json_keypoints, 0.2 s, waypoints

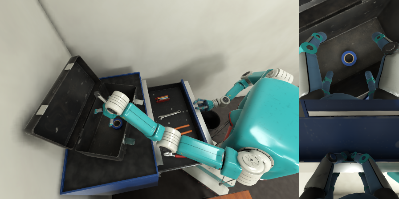R 357 -49 62, 71 71 -2, -49 51 71, 21, tips 0 -9 124, 3 0 120, 0 25 121, -26 0 121. L 669 395 355, 51 -1 -86, 60 -71 37, 113, tips 0 63 123, 63 0 123, 0 -63 123, -63 0 123. Camera 285 553 997, 34 -43 -84, -82 -58 -4
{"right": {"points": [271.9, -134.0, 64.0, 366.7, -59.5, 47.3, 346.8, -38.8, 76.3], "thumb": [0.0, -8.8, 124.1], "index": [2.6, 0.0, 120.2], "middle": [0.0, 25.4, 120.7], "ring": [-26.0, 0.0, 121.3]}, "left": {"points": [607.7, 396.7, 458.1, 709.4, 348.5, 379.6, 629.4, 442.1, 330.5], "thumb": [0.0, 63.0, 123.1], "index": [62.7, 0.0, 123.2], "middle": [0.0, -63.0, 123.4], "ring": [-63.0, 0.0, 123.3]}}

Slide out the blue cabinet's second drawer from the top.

{"right": {"points": [271.7, -133.0, 68.0, 367.0, -59.9, 46.6, 345.8, -36.6, 78.3], "thumb": [0.0, -10.8, 123.1], "index": [4.6, 0.0, 119.2], "middle": [0.0, 28.4, 120.7], "ring": [-28.0, 0.0, 121.3]}, "left": {"points": [610.1, 397.3, 422.4, 711.9, 348.8, 344.1, 631.6, 442.8, 294.7], "index": [63.0, 0.0, 123.2], "middle": [0.0, -63.6, 123.3], "ring": [-63.6, 0.0, 123.3]}}
